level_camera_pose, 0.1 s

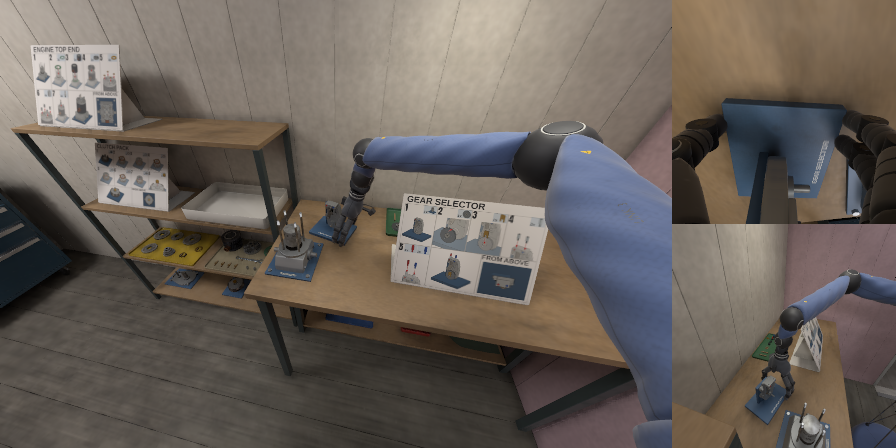R 41 605 726, -19 98 7, -46 -2 -89, 123, tips 0 -74 178, 15 72 179, -15 70 178. Base. Camera 1452, 0 62 79, 100 0 0
R510651432481598507454498411123t500500500i500500500m500500500 B500500500

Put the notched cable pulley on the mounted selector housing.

R511652432481598507457498410108t500527501i500474501m500475501
